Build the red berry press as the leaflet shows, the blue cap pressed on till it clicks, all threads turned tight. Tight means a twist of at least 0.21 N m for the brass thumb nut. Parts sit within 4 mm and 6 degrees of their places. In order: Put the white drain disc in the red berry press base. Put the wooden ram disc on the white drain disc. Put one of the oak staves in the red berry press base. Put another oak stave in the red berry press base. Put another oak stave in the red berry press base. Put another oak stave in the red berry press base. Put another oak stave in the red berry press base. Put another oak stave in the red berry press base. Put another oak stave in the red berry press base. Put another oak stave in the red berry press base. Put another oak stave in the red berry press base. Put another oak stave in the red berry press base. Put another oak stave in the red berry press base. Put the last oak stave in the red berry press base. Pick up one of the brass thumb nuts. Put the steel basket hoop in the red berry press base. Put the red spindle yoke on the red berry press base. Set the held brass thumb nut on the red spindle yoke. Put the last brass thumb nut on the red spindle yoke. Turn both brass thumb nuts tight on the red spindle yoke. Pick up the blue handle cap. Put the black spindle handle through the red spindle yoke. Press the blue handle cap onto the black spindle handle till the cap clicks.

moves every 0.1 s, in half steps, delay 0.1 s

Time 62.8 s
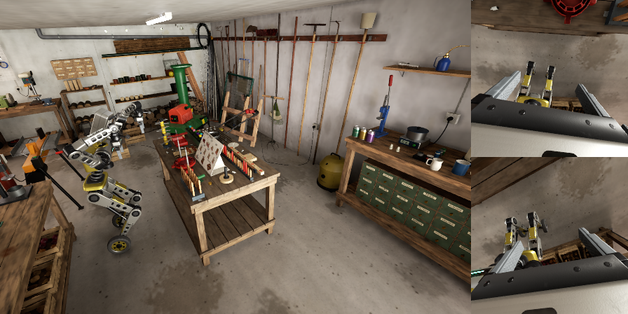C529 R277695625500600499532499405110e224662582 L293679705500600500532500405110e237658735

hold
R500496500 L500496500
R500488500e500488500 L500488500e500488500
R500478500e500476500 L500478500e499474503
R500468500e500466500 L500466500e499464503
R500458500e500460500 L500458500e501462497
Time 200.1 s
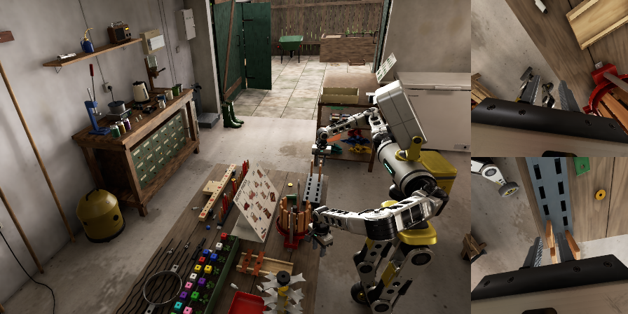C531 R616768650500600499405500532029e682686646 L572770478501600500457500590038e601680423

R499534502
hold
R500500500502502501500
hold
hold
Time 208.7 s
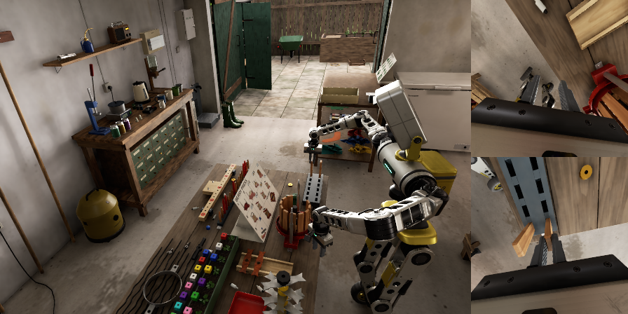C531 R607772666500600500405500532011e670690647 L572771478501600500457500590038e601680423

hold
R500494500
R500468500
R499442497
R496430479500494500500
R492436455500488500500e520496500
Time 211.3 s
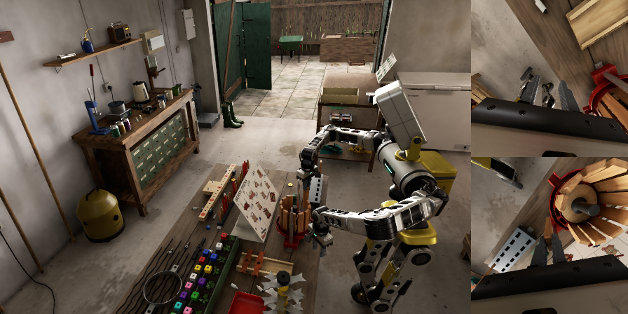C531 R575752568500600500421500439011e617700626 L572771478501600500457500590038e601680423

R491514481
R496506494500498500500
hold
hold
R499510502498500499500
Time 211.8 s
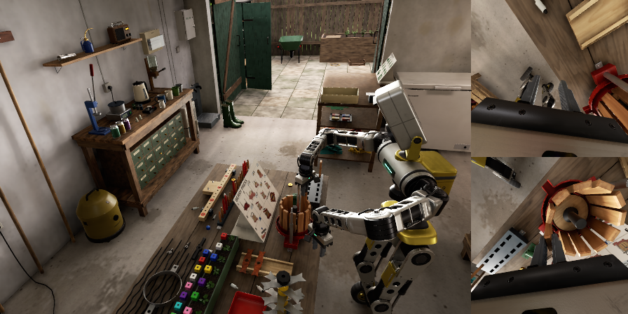C531 R572755562500600500425500434011e613701621 L572771478501600500457500590038e601680423

R499522502498502499500
R499532502498502499500e502504501
R500532500e501508498
R500532500e503514499
R500530500e503514499
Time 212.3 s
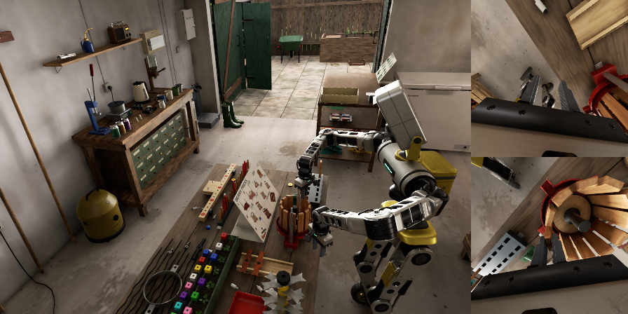C531 R572760562500600499425500434011e614703621 L572770478501600500457500590038e601680423

R500520500
hold
hold
hold
hold
R500500500500500500515
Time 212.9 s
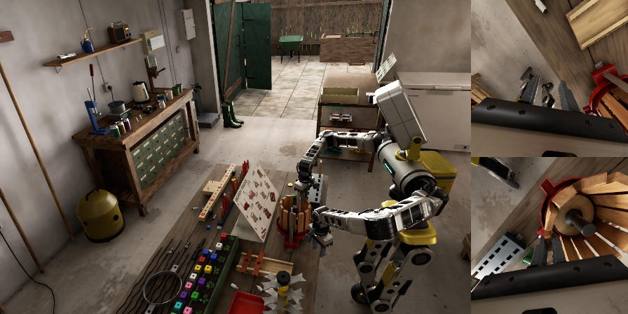C531 R572765562500600499425500434011e614705621 L572771478501600500457500590038e601680423

hold
hold
hold
R500482500
R501450503
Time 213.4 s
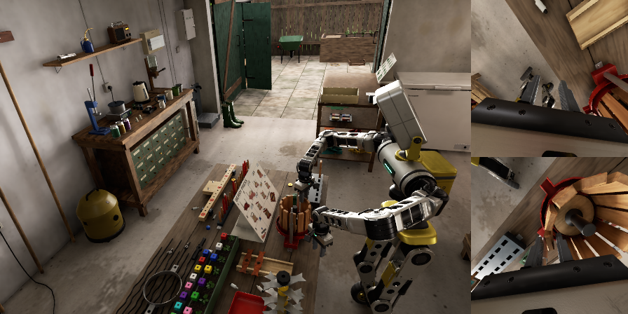C531 R572763562500600499425500434026e614704621 L572771478501600500457500590038e601680423

R514436522500508500500
R538452552500518500503
R555478579500526500500
R562500591500528500500
R564512592501530498500
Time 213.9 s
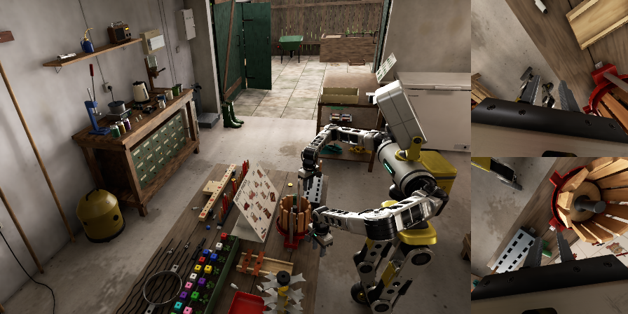C531 R580753575499600499416499446029e622700630 L572771478501600500457500590038e601680423

R564514592501530498500
R562514593501530498500
R560514597500530500500
R557514599500532500500
R552516600501532498500
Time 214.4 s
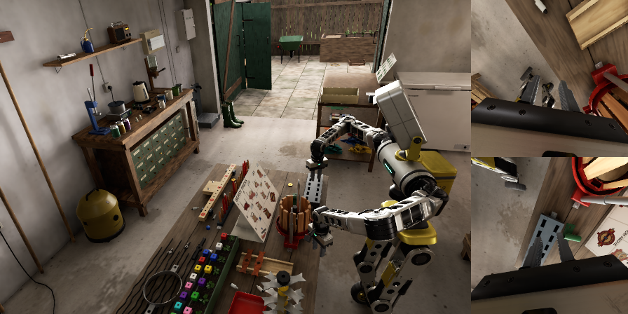C531 R599757603499600499403499474029e656694646 L572771478501600500457500590038e601680423

R549516601501530498500
R546514604500530500500
R543514606500530500500
R538514607500530500500e563480495
R534514607500530500500e553486493
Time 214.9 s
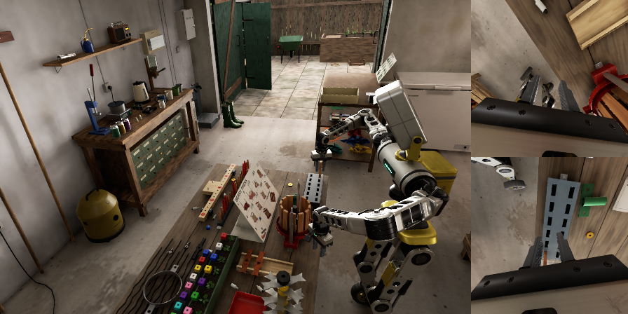C531 R611761630500600499400500502029e678686646 L572771478501600500457500590038e601680423

R534514607500530500500e538490493
R533514609501530498500
R533512609503530499500
R526520588502526501500
R517536556500516500500
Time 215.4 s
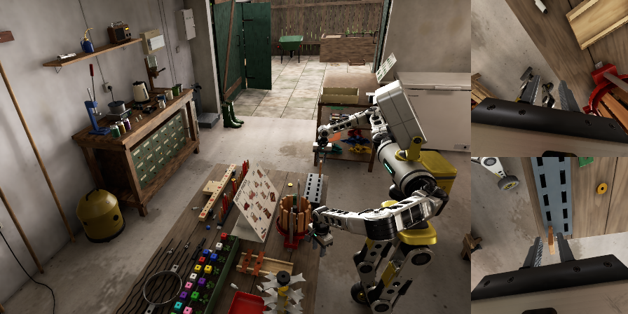C531 R619765658500600500404500529029e685684645 L572770478501600500457500590038e601680423

R508536527500508500500
hold
R500504500
hold
R500500500
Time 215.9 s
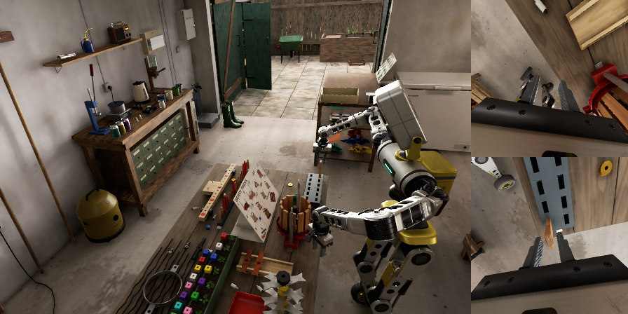C531 R620770661500600500405500532029e683685645 L572771478501600500457500590038e601680423

R500500500501500498471
hold
hold
hold
R500482500
R500448500
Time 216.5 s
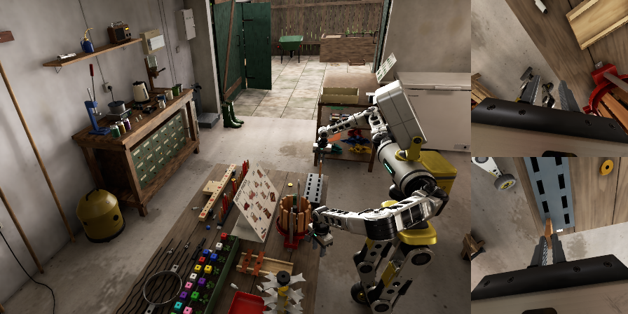C531 R620770661500600500405500533011e683685645 L572771478501600500457500590038e601680423

R496424485499504502500
R493420457500514500500
R487432431500524500500
R483448409500532500500e503502499
R482460398498538499500e492510503
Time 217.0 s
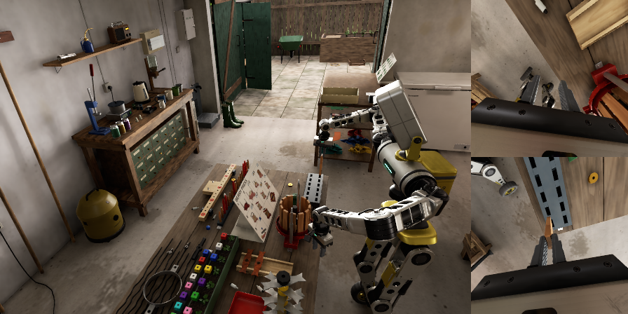C531 R619753653500600500409500541011e688682644 L572771478501600500457500590038e601680423

R479464394498538499500e480512506
R479464394498538499500
R481464395498538499500
R481464395498538499500
R481464395500538500500
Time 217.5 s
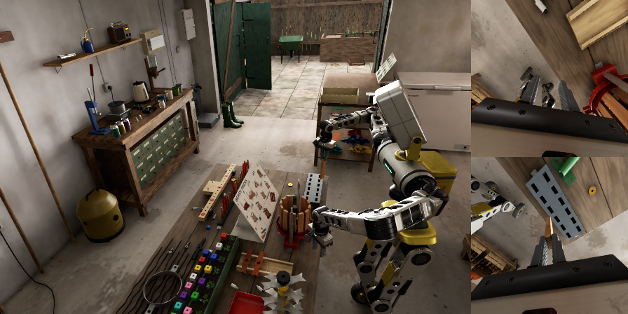C531 R613742623500600500431500572011e679686646 L572771478501600500457500590038e601680423

R479464394500540500500
R481464395498540499500
R478464396498538499500
R475464399498540499500
R468464405500540500500e379506472
